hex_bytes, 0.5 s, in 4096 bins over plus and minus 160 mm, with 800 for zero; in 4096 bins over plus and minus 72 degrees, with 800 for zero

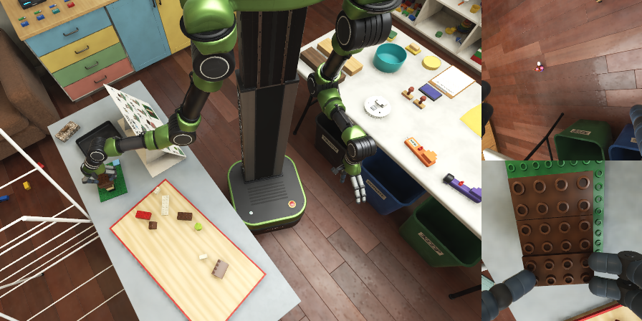R -660 1232 573, -2 100 -1, 92 2 39, 43, tips 0 -31 129, 12 30 131, -12 30 131. L 406 1154 482, 14 84 -53, -21 55 81, 126, tips 0 75 145, 12 -74 147, -12 -73 147. Base. Camera 2107, -3 88 47, 100 3 0

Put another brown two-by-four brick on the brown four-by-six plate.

7F68288A5800800800C5D8008008008008008008008008007F2802802800800800000800800800800800800800800800800800800
